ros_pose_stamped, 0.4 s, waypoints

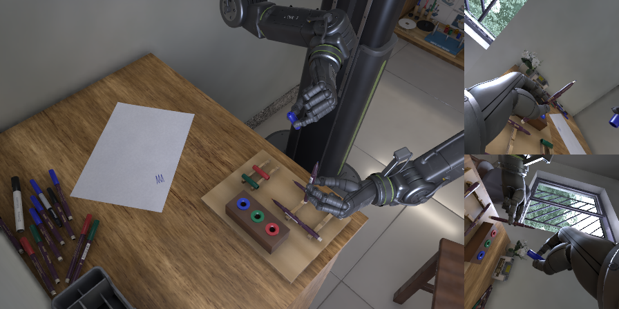R 339 150 220, 87 -19 -45, 31 93 21, 1, tips 13 30 104, 14 49 106, 5 38 53, -8 34 48, -18 34 44. L 374 240 129, 37 -93 1, -93 -37 0, 5, tips 12 -31 104, 19 -48 105, 5 -49 105, -9 -36 47, -18 -35 42. Base. Camera 788 415 763, -44 -42 -79, -71 71 2
right_pose: {position: {x: 0.3391, y: 0.1500, z: 0.2200}, orientation: {x: 0.193, y: 0.828, z: 0.006, w: 0.526}}
right_gripper: {position: 0.0013}
right_thumb: {thumb_x: 0.0129, thumb_y: 0.0297, thumb_z: 0.1042}
right_index: {index_x: 0.0144, index_y: 0.0491, index_z: 0.1056}
right_middle: {middle_x: 0.0052, middle_y: 0.0381, middle_z: 0.0526}
right_ring: {ring_x: -0.0081, ring_y: 0.0344, ring_z: 0.0477}
right_little: {little_x: -0.0180, little_y: 0.0340, little_z: 0.0435}
left_pose: {position: {x: 0.3735, y: 0.2398, z: 0.1292}, orientation: {x: 0.579, y: -0.396, z: 0.590, w: 0.400}}
left_gripper: {position: 0.0048}
left_thumb: {thumb_x: 0.0122, thumb_y: -0.0312, thumb_z: 0.1043}
left_index: {index_x: 0.0194, index_y: -0.0485, index_z: 0.1054}
left_middle: {middle_x: 0.0049, middle_y: -0.0486, middle_z: 0.1052}
left_ring: {ring_x: -0.0085, ring_y: -0.0364, ring_z: 0.0468}
left_little: {little_x: -0.0184, little_y: -0.0352, little_z: 0.0425}
base: {forward: 0.0000, left: 0.0000, turn_left: 0.000}

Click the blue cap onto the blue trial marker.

right_pose: {position: {x: 0.3633, y: 0.2153, z: 0.2452}, orientation: {x: 0.039, y: 0.736, z: -0.009, w: 0.676}}
right_gripper: {position: 0.0000}
right_thumb: {thumb_x: 0.0149, thumb_y: 0.0387, thumb_z: 0.1022}
right_index: {index_x: 0.0154, index_y: 0.0396, index_z: 0.1024}
right_middle: {middle_x: 0.0052, middle_y: 0.0381, middle_z: 0.0525}
right_ring: {ring_x: -0.0081, ring_y: 0.0345, ring_z: 0.0474}
right_little: {little_x: -0.0180, little_y: 0.0350, little_z: 0.0425}
left_pose: {position: {x: 0.3736, y: 0.2399, z: 0.1292}, orientation: {x: 0.579, y: -0.396, z: 0.590, w: 0.400}}
left_gripper: {position: 0.0000}
left_thumb: {thumb_x: 0.0139, thumb_y: -0.0472, thumb_z: 0.0983}
left_index: {index_x: 0.0179, index_y: -0.0397, index_z: 0.1021}
left_middle: {middle_x: 0.0045, middle_y: -0.0400, middle_z: 0.1010}
left_ring: {ring_x: -0.0086, ring_y: -0.0366, ring_z: 0.0467}
left_little: {little_x: -0.0181, little_y: -0.0352, little_z: 0.0425}
base: {forward: 0.0001, left: -0.0001, turn_left: 0.000}
